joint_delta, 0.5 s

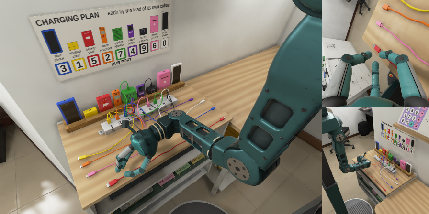R joints -1 -8 84 88 -89 77, 314 223 56, 0 74 -67, 0 -67 -74, 22, tips 0 -19 153, 17 10 153, -17 10 152. Torso joints 783. Base. Camera 10 283 592, 61 -42 -67, -55 -83 1

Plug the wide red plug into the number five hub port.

R468507478508531484502t500498500i500500500m499500500 B500500500
